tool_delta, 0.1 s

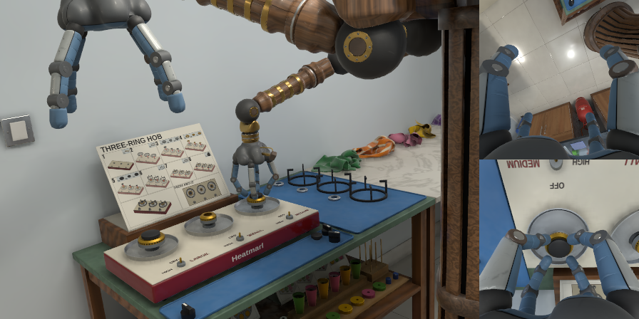R 5 528 1577, 0 100 0, -99 0 11, 52, tips 0 -36 178, 35 0 178, 0 35 178, -35 0 179. L -191 80 718, 0 100 0, 51 0 86, 195, tips 0 110 179, 110 0 179, 0 -110 179, -110 0 179. Base. Camera 661, -2 25 97, 100 10 0

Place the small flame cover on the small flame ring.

R502497486500500500524t500486501i515500501m500515501r485500501 L500500500 B500500500
